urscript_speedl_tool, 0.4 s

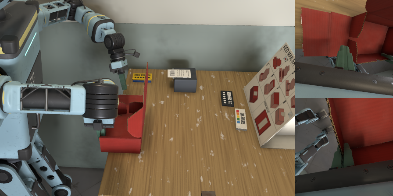R -190 875 967, 0 100 -1, 100 0 -7, 3. L -114 809 1237, 19 89 -41, -16 -38 -91, 0. Base. Camera 917, -1 58 82, 100 1 0

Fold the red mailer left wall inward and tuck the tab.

speedl(in_tool([0.000, 0.000, 0.000, 0.00, 0.00, 0.00]), a=5) # right
rq_move(247) # right
speedl(in_tool([-0.099, -0.178, -0.022, -0.34, 0.26, 0.15]), a=5) # left
rq_move(255) # left
set_base([0.000, 0.000, 0.000])
